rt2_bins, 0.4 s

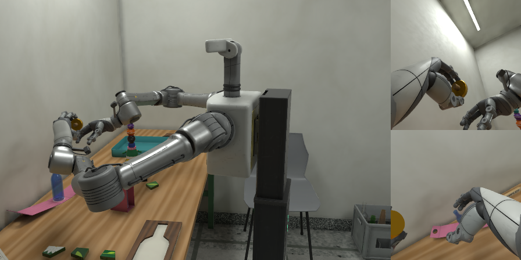R 680 63 1055, 29 80 -52, 92 -38 -7, 71, tips 12 7 134, 26 94 136, 7 94 135, -11 43 71. L 645 155 1148, 25 -96 -12, -38 2 -93, 39, tips 14 -20 134, 26 -76 136, 7 -75 135, -11 -47 60. Base. Camera -230 1355 1494, 29 -92 -26, -95 -30 -1

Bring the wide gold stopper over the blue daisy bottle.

0 109 134 160 168 123 166 81 128 128 128 128 128 128 128 128 128 128 128 128 125 123 119 104 108 110 196 128 129 128 128 128 128 128 127 128 128 128 128 128 128 128
